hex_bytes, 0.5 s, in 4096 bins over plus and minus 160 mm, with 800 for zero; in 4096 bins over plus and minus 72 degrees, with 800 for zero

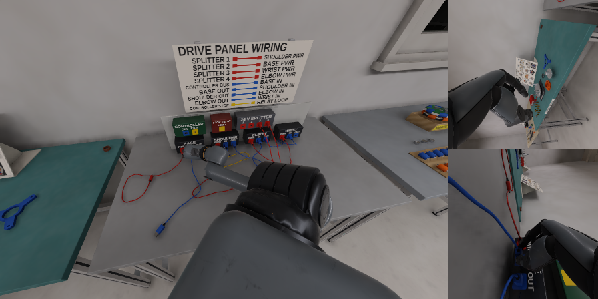R -171 544 538, -23 63 74, -96 -27 -7, 3, tips 16 33 124, 25 59 125, 6 45 63, -14 43 56. L -597 311 -205, -77 64 -5, 21 19 -96, 15, tips 17 -24 123, 25 -69 125, 6 -44 75, -13 -40 66. Base. Head -62 44. Camera 597, 0 69 72, 100 0 0

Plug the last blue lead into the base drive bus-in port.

7FA80480F8048097E5FFF7F48008008018027FB800800800800800800800800800800800800D6B800800800800800800800800800800800800800800800800800
